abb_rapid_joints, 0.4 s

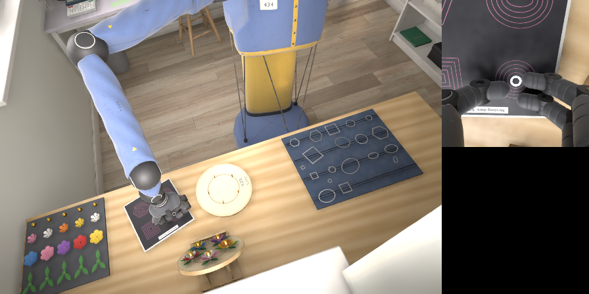R joints 101 51 -124 83 -66 11 4, 815 -520 792, -2 1 -100, -47 88 2, 13, tips 0 -19 159, 15 18 161, -15 13 159. Torso joints 662. Base. Camera 1193 -225 1848, -53 -7 -84, 7 99 -13
MoveAbsJ [101.3,51.2,-124.1,83.1,-66.0,10.8,3.7], vmax, fine, tool0;
g_MoveTo 12.5;
Set_thumb [0.0,-19.3,158.5];
Set_index [15.2,18.1,160.9];
Set_middle [-15.2,13.5,158.9];
Set_torso [662.1];
Set_base [0.0,0.0,0.0];

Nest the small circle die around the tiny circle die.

MoveAbsJ [101.6,51.3,-124.0,83.3,-66.4,10.8,3.7], vmax, fine, tool0;
g_MoveTo 14.0;
Set_thumb [0.0,-19.1,158.5];
Set_index [15.2,20.2,161.0];
Set_middle [-15.2,14.0,158.9];
Set_base [0.1,0.2,0.0];
